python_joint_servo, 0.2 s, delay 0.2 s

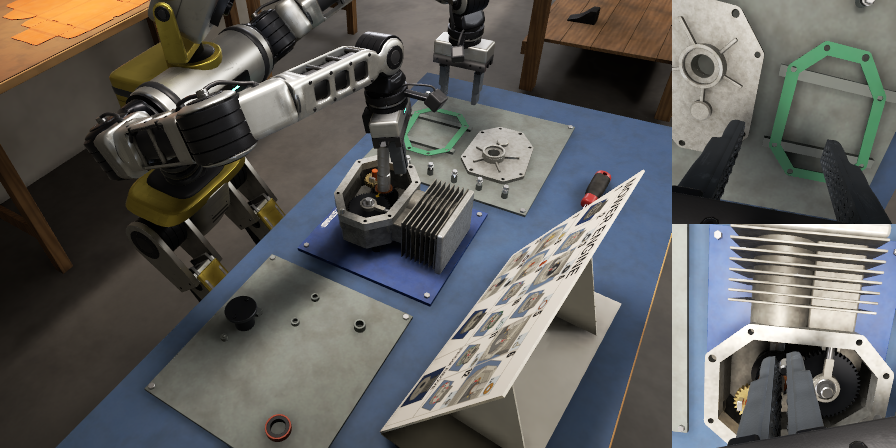R joints 116 10 -100 87 -73 82 60, 449 26 981, 16 4 -99, 26 -97 1, 6. L joints 129 57 -125 95 -70 88 -62, 447 330 955, -1 0 -100, -100 5 1, 60. Torso joints 314. Base. Camera 770 -687 1577, -40 61 -68, 87 49 -7
right.servo_j([2.022, 0.174, -1.741, 1.519, -1.271, 1.434, 1.043])
right.gripper.move(0.006)
left.servo_j([2.258, 1.001, -2.186, 1.665, -1.220, 1.532, -1.076])
left.gripper.move(0.060)
torso.move(0.314)
base.move(0.000, 0.000, 0.000)

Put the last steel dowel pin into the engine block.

right.servo_j([1.974, -0.017, -1.717, 1.374, -1.282, 1.402, 0.904])
right.gripper.move(0.000)
left.servo_j([2.256, 1.001, -2.186, 1.666, -1.220, 1.530, -1.075])
